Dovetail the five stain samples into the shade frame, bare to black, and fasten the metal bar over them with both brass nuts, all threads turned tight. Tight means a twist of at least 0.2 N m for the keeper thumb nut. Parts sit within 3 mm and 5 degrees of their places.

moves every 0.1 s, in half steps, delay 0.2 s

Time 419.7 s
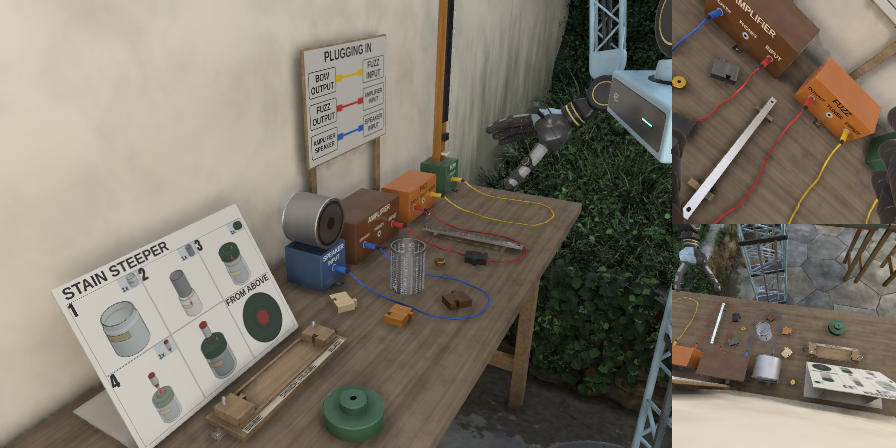C524 R607610596429563532503457590152t500408676i530590678m500590678r470590678e652453594

hold
Ri500503499r500503499
Ri500513494r500513494
Ri500520490r500520490
Ri500527483r500527483
Ri500521485r500521485
Ri500513490r500513490
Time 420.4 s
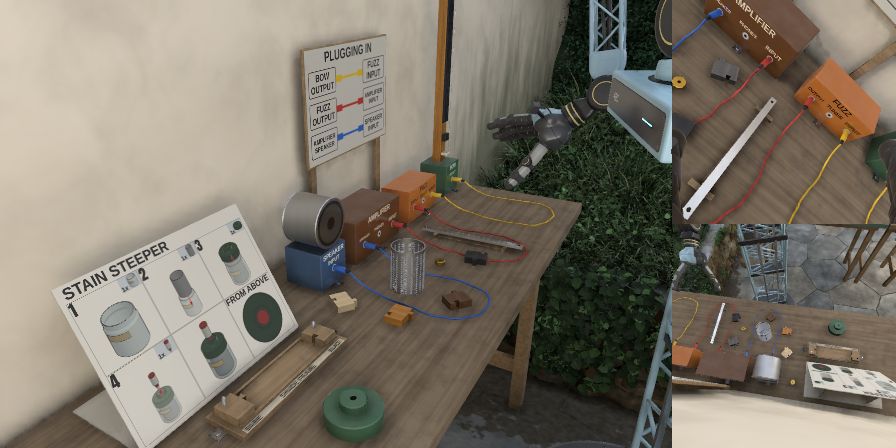C524 R607610596429562532503457590152t500408676i530606671m500590678r470606671e652453594

Ri500507494r500507494
hold
hold
R489500509501500494500t500504500m500497500
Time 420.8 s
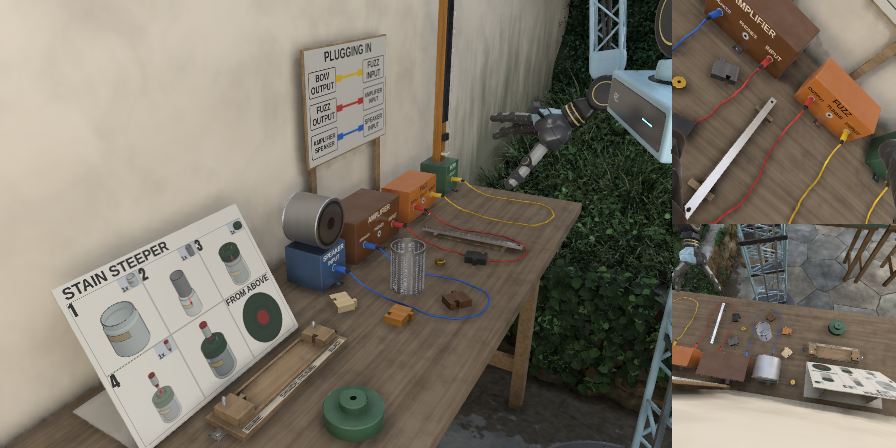C524 R607610596429562532503457590152t500407676i530624658m500590678r470624658e652453594

R474500522503502485500t500507500m500493500
R445494525510498471500t500510500m500490500e428450461
R416484518516488460500t500510499m500490499e423432442
R400476505520480455500t500509499m500490499e419424427
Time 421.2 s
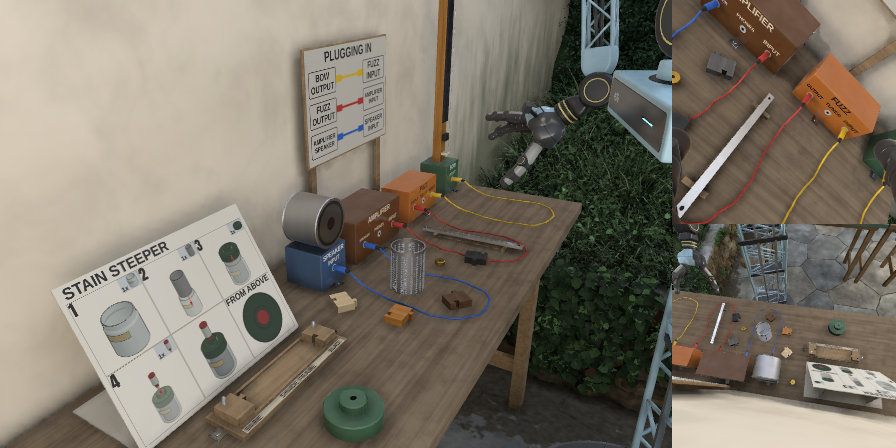C524 R604610599434567533500456590148t500413676i530625657m500584679r470625657e647450592

R392466486521470454500t500508500m500490500e416426419
R392460468522462455500t500507500m500490500e416430411
R399458451521456459500t500506500m500490500e421438412
R409460438519454463500t500507500m500489500e427448412
